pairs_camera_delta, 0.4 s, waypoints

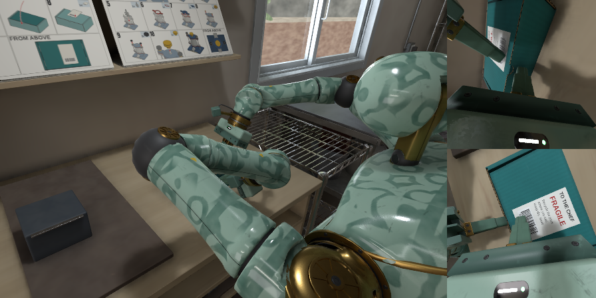R -16 37 852, -46 88 15, -59 -42 69, 0. L 1 90 827, -56 21 80, 42 91 6, 0. Base. Camera 521, 5 -88 -47

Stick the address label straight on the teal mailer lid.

R: position x=+2 y=-2 z=-2 rotation rx=-0.6 ry=-0.1 rz=-1.0 grip=+1 | L: position x=-1 y=-3 z=-2 rotation rx=-1.5 ry=+0.8 rz=-1.6 | base forward=+0 left=+0 turn_left=+0.0
